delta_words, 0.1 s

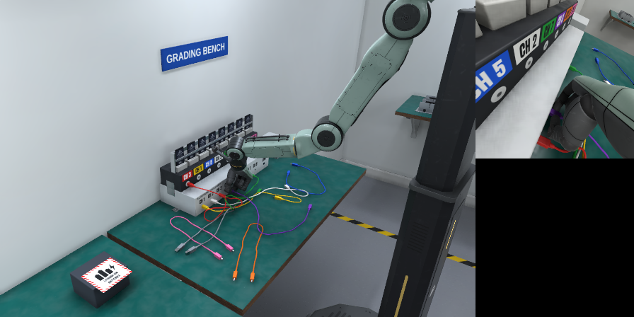R -17 840 1367, -34 94 -9, 56 28 78, 1, tips 20 41 128, 25 68 131, 8 54 76, -13 51 67. Base. Camera 860, 1 45 90, 100 -2 0

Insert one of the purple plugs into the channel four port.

R left 1 near 1 tipaway 0 open 1t500500499i500499499m500500499r500500500
